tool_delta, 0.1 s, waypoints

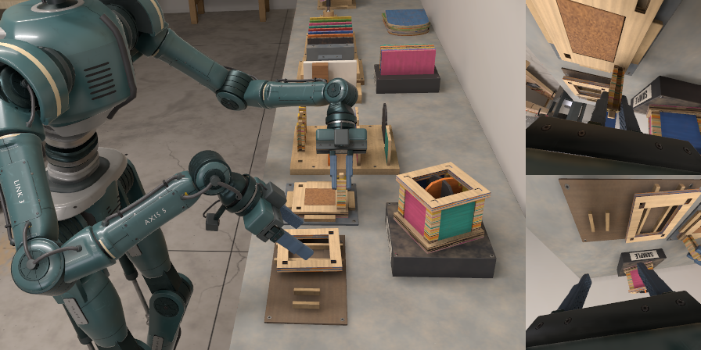R 26 627 838, 68 73 9, -13 0 99, 82. L 130 688 1102, -7 74 -67, 100 0 -10, 19. Base. Camera 758, -3 51 86, 100 6 0

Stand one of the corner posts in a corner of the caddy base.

R500500500501500501500 L502500502500499500481 B500500500
